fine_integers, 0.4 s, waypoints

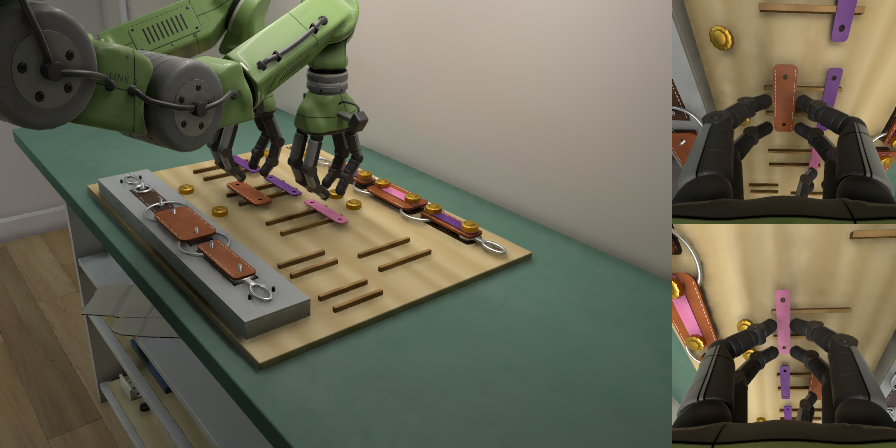R 532 -37 64, 0 1 -100, -100 0 0, 13, tips 19 -15 146, 18 14 146, -18 15 146, -18 -15 146. L 467 93 65, 0 0 -100, 100 0 0, 26, tips 19 21 147, 18 -21 146, -18 -21 146, -18 21 146. Base. Camera -7 -791 442, 54 72 -43, 81 -59 2
53244,-3729,6398,-22167,22185,26,1304,1853,-1474,14628,1842,1430,14638,-1842,1458,14641,-1842,-1478,14640,46689,9295,6535,-22244,-22166,4,2640,1861,2124,14652,1842,-2116,14626,-1842,-2100,14627,-1842,2120,14647,0,0,0

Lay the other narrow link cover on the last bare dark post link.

53221,-3856,3318,-22214,22242,-60,1313,1852,-1494,14635,1842,1478,14626,-1842,1506,14630,-1842,-1516,14616,46680,9316,3512,-22243,-22165,4,2660,1861,2107,14665,1842,-2151,14635,-1842,-2106,14639,-1842,2187,14650,-6,3,1
